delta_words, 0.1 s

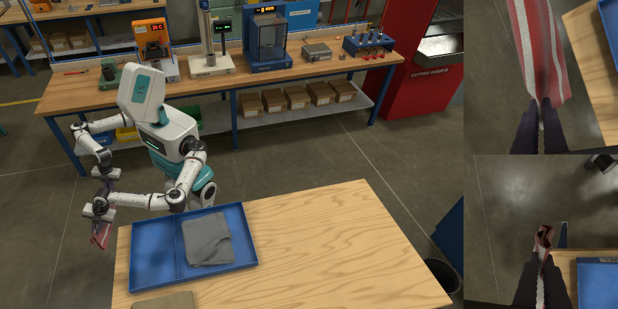R -690 1165 916, -18 98 -9, 98 18 -3, 9. L -691 1166 691, -44 90 -9, 90 43 -4, 8. Base. Camera 1386, -3 70 71, 100 4 0

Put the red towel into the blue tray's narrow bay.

R right 0 tipaway 0 close 3 L right 0 tipaway 0 close 3 B512501559
